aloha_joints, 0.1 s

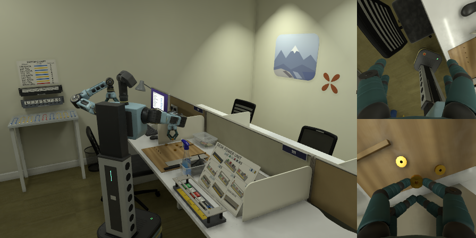R joints 68 23 -77 69 70 -86 -75, 558 -129 818, 1 0 -100, -48 88 0, 19, tips 19 -17 130, 19 18 130, -19 6 126, -19 -7 127. L joints 152 83 -114 126 -61 115 -22, 310 323 1126, 0 0 -100, 34 -94 0, 112, tips 19 66 131, 19 -66 131, -19 -66 131, -19 66 131. Torso joints 672. Base. Camera -1483 -1145 1672, 87 41 -28, 42 -91 -2
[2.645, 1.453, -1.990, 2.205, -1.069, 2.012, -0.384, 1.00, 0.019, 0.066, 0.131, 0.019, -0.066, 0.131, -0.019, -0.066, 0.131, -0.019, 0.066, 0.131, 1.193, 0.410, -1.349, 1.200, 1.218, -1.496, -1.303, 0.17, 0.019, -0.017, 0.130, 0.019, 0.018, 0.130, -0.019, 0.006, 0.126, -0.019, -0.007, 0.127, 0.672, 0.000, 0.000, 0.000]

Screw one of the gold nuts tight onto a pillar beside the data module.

[2.645, 1.453, -1.989, 2.206, -1.069, 2.012, -0.382, 1.00, 0.019, 0.066, 0.131, 0.019, -0.066, 0.131, -0.019, -0.066, 0.131, -0.019, 0.066, 0.131, 1.214, 0.565, -1.312, 1.505, 1.263, -1.606, -1.173, 0.03, 0.019, -0.008, 0.127, 0.019, 0.001, 0.124, -0.019, 0.002, 0.124, -0.019, -0.003, 0.125, 0.672, 0.000, 0.000, 0.001]
